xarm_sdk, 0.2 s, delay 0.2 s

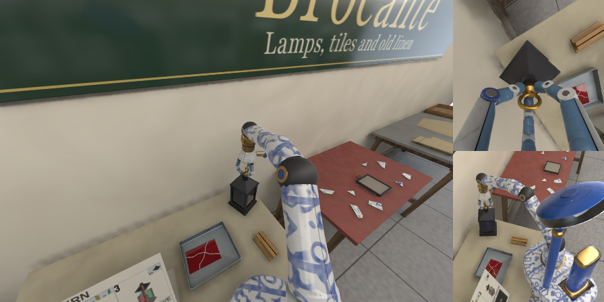R 624 155 264, 0 0 -100, -93 38 0, 19, tips 0 -16 147, 16 10 147, -16 9 146. Base. Camera 26 165 826, 80 13 -58, 16 -99 0
arm.set_servo_cartesian([624.2, 155.4, 264.1, 180.0, -0.1, -112.1])
arm.set_gripper_position(114)
arm.move_thumb(0.0, -15.6, 146.6)
arm.move_index(16.2, 9.6, 146.9)
arm.move_middle(-15.7, 9.3, 145.8)
base.move(0.0, 0.0, 0.0)

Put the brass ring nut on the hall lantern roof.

arm.set_servo_cartesian([623.5, 155.4, 266.5, 179.9, -0.2, -112.1])
arm.set_gripper_position(25)
arm.move_thumb(0.0, -5.5, 141.8)
arm.move_index(1.8, 0.4, 139.2)
arm.move_middle(-5.2, 3.1, 140.9)
